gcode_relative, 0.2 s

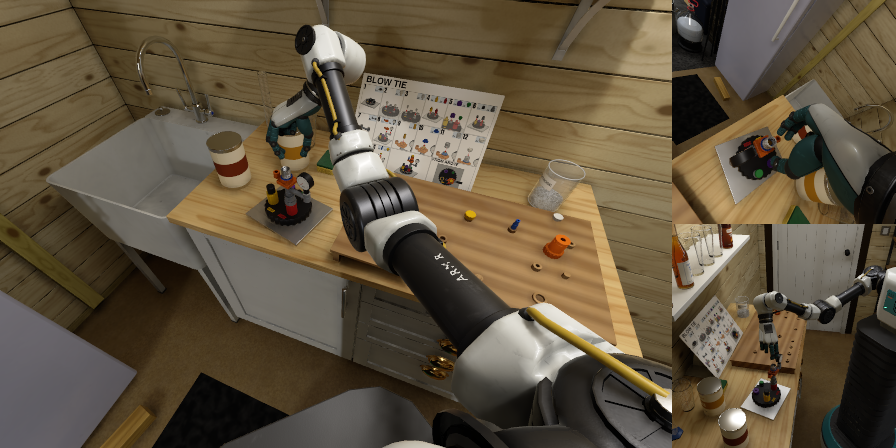R 644 -144 1149, 3 3 -100, 34 94 4, 34, tips 15 22 125, 24 71 126, 6 71 125, -10 40 65, -21 39 59. Base. Head -21 48. Camera 67 -30 1548, 62 -24 -75, -36 -93 0

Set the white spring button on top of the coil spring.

G91 G1 X-9.6 Y-22.6 Z-0.9 A-0.2 B0.2 C-5.3 S34.8
M100 (ring) 0.1 0.1 1.2
